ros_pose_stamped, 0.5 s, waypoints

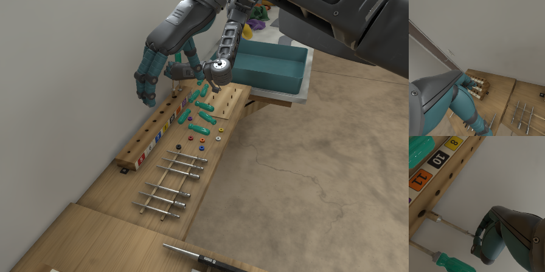R 238 -486 180, -11 -99 -12, 99 -12 1, 0, tips 18 36 106, 19 53 108, 7 44 63, -10 42 56. L 514 -7 422, 0 0 -100, -100 0 0, 96, tips 15 12 123, 21 -106 124, 4 -106 125, -13 -107 122. Base. Camera 733 369 667, -46 -60 -65, -79 61 0
right_pose: {position: {x: 0.2382, y: -0.4862, z: 0.1802}, orientation: {x: 0.563, y: 0.495, z: -0.491, w: 0.444}}
right_gripper: {position: 0.0000}
right_thumb: {thumb_x: 0.0176, thumb_y: 0.0364, thumb_z: 0.1059}
right_index: {index_x: 0.0190, index_y: 0.0526, index_z: 0.1078}
right_middle: {middle_x: 0.0066, middle_y: 0.0443, middle_z: 0.0633}
right_ring: {ring_x: -0.0101, ring_y: 0.0425, ring_z: 0.0558}
left_pose: {position: {x: 0.5144, y: -0.0067, z: 0.4216}, orientation: {x: 0.707, y: -0.707, z: 0.000, w: 0.000}}
left_gripper: {position: 0.0960}
left_thumb: {thumb_x: 0.0151, thumb_y: 0.0120, thumb_z: 0.1231}
left_index: {index_x: 0.0211, index_y: -0.1057, index_z: 0.1242}
left_middle: {middle_x: 0.0040, middle_y: -0.1063, middle_z: 0.1253}
left_ring: {ring_x: -0.0125, ring_y: -0.1069, ring_z: 0.1216}
base: {forward: 0.0000, left: 0.0000, turn_left: 0.000}

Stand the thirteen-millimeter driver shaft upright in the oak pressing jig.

right_pose: {position: {x: 0.2340, y: -0.5008, z: 0.1788}, orientation: {x: 0.566, y: 0.492, z: -0.494, w: 0.441}}
right_gripper: {position: 0.0003}
right_thumb: {thumb_x: 0.0182, thumb_y: 0.0419, thumb_z: 0.1030}
right_index: {index_x: 0.0201, index_y: 0.0472, index_z: 0.1046}
right_middle: {middle_x: 0.0066, middle_y: 0.0444, middle_z: 0.0633}
right_ring: {ring_x: -0.0101, ring_y: 0.0421, ring_z: 0.0564}
left_pose: {position: {x: 0.5145, y: -0.0068, z: 0.4218}, orientation: {x: 0.707, y: -0.707, z: 0.000, w: 0.000}}
base: {forward: 0.0000, left: -0.0001, turn_left: 0.000}
